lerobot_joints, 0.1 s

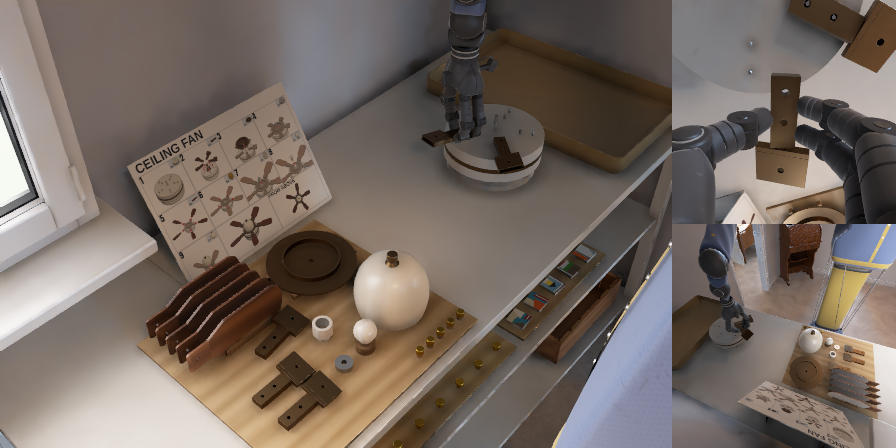R joints 101 52 -125 79 -66 13 -40, 817 -563 968, -3 3 -100, -92 39 4, 21, tips 0 -22 176, 15 21 177, -15 21 177. Torso joints 847. Base. Camera -21 677 1996, 53 -53 -66, -72 -69 -3
{"j1.pos": 100.7, "j2.pos": 51.9, "j3.pos": -125.1, "j4.pos": 78.7, "j5.pos": -65.9, "j6.pos": 13.2, "j7.pos": -39.7, "grip.pos": 14, "thumb_x.pos": 0.0, "thumb_y.pos": -22.2, "thumb_z.pos": 175.5, "index_x.pos": 15.2, "index_y.pos": 20.8, "index_z.pos": 177.2, "middle_x.pos": -15.2, "middle_y.pos": 21.4, "middle_z.pos": 177.1, "t1.pos": 846.7, "forward.pos": 0.0, "left.pos": 0.0, "turn_left.pos": 0.0}

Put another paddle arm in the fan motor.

{"j1.pos": 98.3, "j2.pos": 51.4, "j3.pos": -124.3, "j4.pos": 71.7, "j5.pos": -65.9, "j6.pos": 14.6, "j7.pos": -43.8, "grip.pos": 4, "thumb_x.pos": 0.0, "thumb_y.pos": -9.9, "thumb_z.pos": 171.2, "index_x.pos": 15.2, "index_y.pos": 11.1, "index_z.pos": 174.2, "middle_x.pos": -15.2, "middle_y.pos": 11.7, "middle_z.pos": 174.0, "t1.pos": 848.1, "forward.pos": 0.0, "left.pos": 0.0, "turn_left.pos": 0.0}
